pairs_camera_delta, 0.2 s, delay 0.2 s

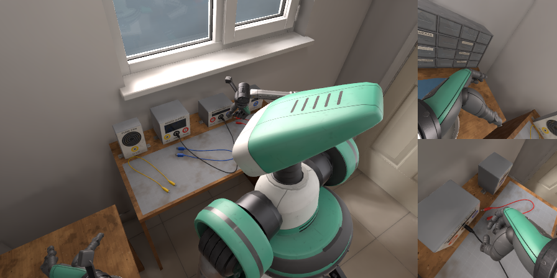R 109 -109 1209, -48 59 65, 67 -22 71, 6, tips 17 32 106, 18 62 108, 6 43 74, -10 40 66, -21 39 59. L -337 268 625, -25 -31 92, 95 -24 18, 96, tips 15 12 123, 21 -106 124, 4 -106 125, -13 -107 122, -28 -104 102. Base. Camera 1648, 2 -69 -73

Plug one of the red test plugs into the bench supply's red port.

R: position x=+31 y=-6 z=+12 rotation rx=+8.0 ry=-8.8 rz=-12.1 grip=+1 thumb thumb_x=+0 thumb_y=+0 thumb_z=+0 index index_x=+0 index_y=+0 index_z=+0 middle middle_x=+0 middle_y=-1 middle_z=+0 ring ring_x=+0 ring_y=+0 ring_z=+0 little little_x=+1 little_y=+0 little_z=+0 | L: position x=+0 y=+0 z=+0 | base forward=+0 left=+0 turn_left=+0.0
